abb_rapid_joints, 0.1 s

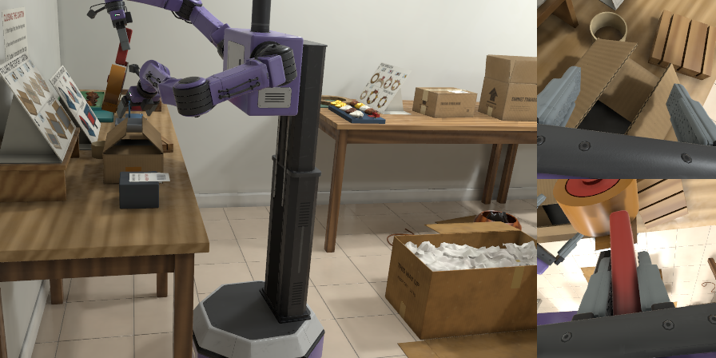R joints 142 55 53 92 83 132 -13, 453 -305 397, -23 14 -96, -8 -99 -12, 26. L joints 74 25 94 111 46 58 5, 441 -130 197, 24 -66 -71, -94 -34 0, 94. Torso joints 795. Base. Camera 617 1735 589, -32 -89 -31, -95 32 6
T_ROB_R: MoveAbsJ [141.8,55.4,52.9,92.3,82.6,131.6,-12.6], vmax, fine, tool0;
T_ROB_R: g_MoveTo 26.2;
T_ROB_L: MoveAbsJ [74.0,24.5,94.1,110.9,45.7,58.0,4.9], vmax, fine, tool0;
T_ROB_L: g_MoveTo 94.0;
Set_torso [794.9];
Set_base [0.0,0.0,0.0];

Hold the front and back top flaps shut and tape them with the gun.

T_ROB_R: MoveAbsJ [141.9,55.6,53.0,92.3,82.7,131.6,-12.5], vmax, fine, tool0;
T_ROB_R: g_MoveTo 16.2;
T_ROB_L: MoveAbsJ [74.0,24.6,94.1,110.9,45.6,58.1,5.0], vmax, fine, tool0;
Set_base [-0.2,0.0,0.0];
